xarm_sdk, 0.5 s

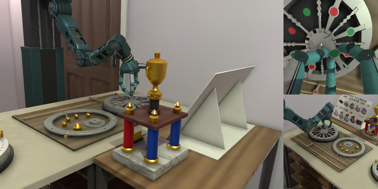R 590 20 98, 9 -3 -100, -15 -99 2, 18, tips 0 -12 152, 23 14 155, -11 7 152. Base. Camera 1260 -828 353, -56 79 -24, 81 59 5
arm.set_servo_cartesian([589.7, 19.5, 98.1, 179.1, -5.5, -8.6])
arm.set_gripper_position(105)
arm.move_thumb(0.0, -12.2, 152.2)
arm.move_index(23.4, 13.5, 154.7)
arm.move_middle(-11.3, 6.5, 152.2)
base.move(0.0, 0.0, 0.0)

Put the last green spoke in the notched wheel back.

arm.set_servo_cartesian([639.5, 103.6, 74.3, 180.0, -0.5, -11.8])
arm.set_gripper_position(19)
arm.move_thumb(0.0, -9.5, 151.0)
arm.move_index(17.4, 10.4, 152.5)
arm.move_middle(-9.4, 5.6, 151.4)
